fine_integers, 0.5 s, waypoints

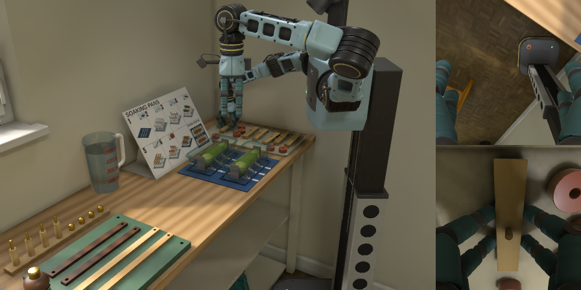R 423 -621 25, 0 0 -100, -89 45 0, 26, tips 19 -20 131, 19 22 132, -19 21 131, -19 -21 131. L 385 339 465, 0 0 -100, 0 -100 0, 112, tips 19 66 131, 19 -66 131, -19 -66 131, -19 66 131. Base. Camera 367 1406 824, 5 -91 -41, -100 -5 -2
42296,-62064,2512,-16500,26733,-18,2563,1867,-1980,13129,1857,2202,13157,-1857,2105,13134,-1857,-2104,13127,38463,33878,46543,31414,12,-29,11170,1858,6608,13105,1857,-6615,13101,-1857,-6615,13101,-1857,6610,13103,0,0,0

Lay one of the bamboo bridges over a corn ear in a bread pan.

42297,-62068,2505,-16500,26733,-17,643,1882,365,11995,1857,-1462,11192,-1857,-1581,11172,-1857,1448,11228,38461,33877,46545,31411,13,-23,11170,1858,6608,13105,1857,-6615,13101,-1857,-6615,13101,-1857,6610,13103,15,20,0
